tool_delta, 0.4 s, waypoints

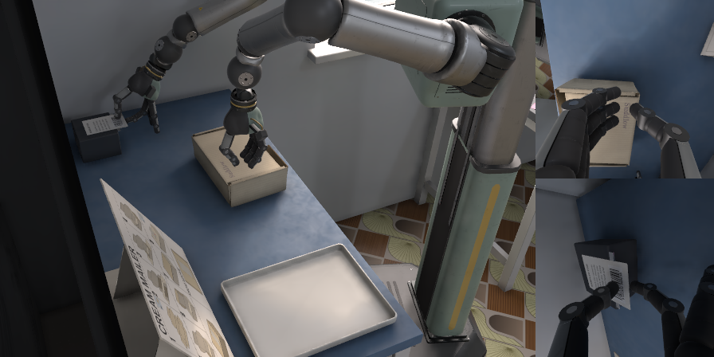R -398 937 1451, -58 77 -26, 70 64 32, 14, tips 0 -17 145, 23 102 130, 0 15 147, -23 102 130. L -51 870 1167, -4 100 -2, -88 -4 -46, 13, tips 0 16 145, 23 -14 147, 0 -14 147, -23 -14 147. Base. Camera 1820, 1 62 78, 100 -1 0

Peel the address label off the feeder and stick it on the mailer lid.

R500496500500500500492t500504500i500500500m500495500r500501499 L500500500500500500501t500500500i500500500m500500500r500500500 B500500500
